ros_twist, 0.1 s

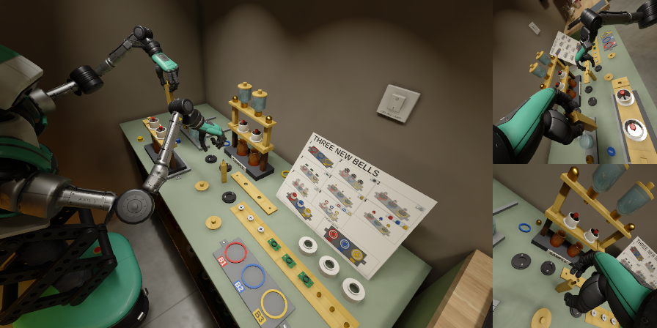R 651 -203 936, 0 0 -100, 99 -11 0, 38, tips 15 20 124, 23 73 126, 7 73 125, -10 40 66, -21 39 60. L 620 101 1084, 0 0 -100, -41 91 0, 18, tips 15 -30 124, 23 -62 125, 6 -62 125, -10 -43 56, -22 -41 51. Base. Camera 298 -860 1443, 49 61 -62, 80 -60 4

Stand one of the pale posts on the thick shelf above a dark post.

right_twist: {linear: {x: 0.079, y: -0.104, z: -0.123}, angular: {x: 0.00, y: 0.06, z: -0.41}}
right_gripper: {position: 0.038}
right_thumb: {thumb_x: 0.000, thumb_y: 0.000, thumb_z: 0.000}
right_index: {index_x: 0.000, index_y: 0.000, index_z: 0.000}
right_middle: {middle_x: 0.000, middle_y: 0.000, middle_z: 0.000}
right_ring: {ring_x: 0.000, ring_y: 0.000, ring_z: 0.000}
right_little: {little_x: 0.000, little_y: 0.000, little_z: 0.000}
left_twist: {linear: {x: 0.000, y: 0.000, z: 0.000}, angular: {x: 0.00, y: 0.00, z: 0.00}}
left_gripper: {position: 0.003}
left_thumb: {thumb_x: 0.000, thumb_y: 0.000, thumb_z: 0.000}
left_index: {index_x: 0.000, index_y: 0.000, index_z: 0.000}
left_middle: {middle_x: 0.000, middle_y: 0.000, middle_z: 0.000}
left_ring: {ring_x: 0.000, ring_y: 0.000, ring_z: 0.000}
left_little: {little_x: 0.000, little_y: 0.000, little_z: 0.000}
cmd_vel: {linear: {x: 0.000, y: 0.000}, angular: {z: 0.00}}
